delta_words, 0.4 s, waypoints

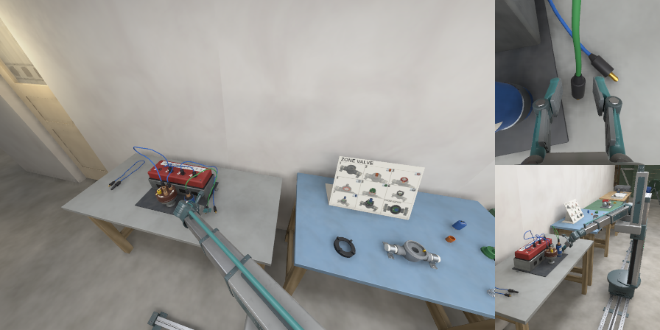R -261 860 635, 26 77 58, 92 0 -40, 41. Base. Camera 901, 0 63 78, 100 0 0

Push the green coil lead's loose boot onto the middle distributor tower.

R right 3 down 7 away 5 tipaway 0 close 39 B500501500
